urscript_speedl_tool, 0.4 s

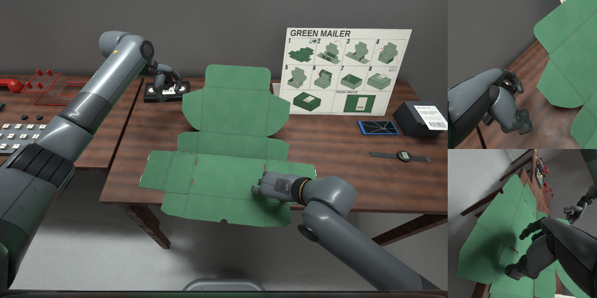R 136 604 282, 8 90 42, -95 -6 30, 42, tips 25 7 124, 27 87 125, 6 44 75, -13 40 67. L -181 502 580, 14 97 -21, -41 -14 -90, 21, tips 17 -21 108, 26 -73 109, 6 -44 75, -13 -40 67. Base. Head 0 54. Camera 637, 0 81 58, 100 0 0

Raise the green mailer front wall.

speedl(in_tool([0.170, 0.038, -0.092, -0.04, -0.12, -0.05]), a=5) # right
rq_move(128) # right
set_thumb([-0.021, -0.014, 0.000]) # right
set_index([0.000, 0.004, 0.000]) # right
set_middle([0.000, 0.000, 0.000]) # right
set_ring([0.000, 0.000, 0.000]) # right
speedl(in_tool([0.002, 0.146, -0.014, 0.01, -0.21, 0.51]), a=5) # left
rq_move(132) # left
set_thumb([0.000, 0.043, 0.039]) # left
set_index([0.004, -0.042, 0.038]) # left
set_middle([0.000, 0.000, 0.000]) # left
set_ring([0.000, 0.000, 0.000]) # left
set_base([0.000, 0.000, 0.000])
set_head([0.00, 0.00])
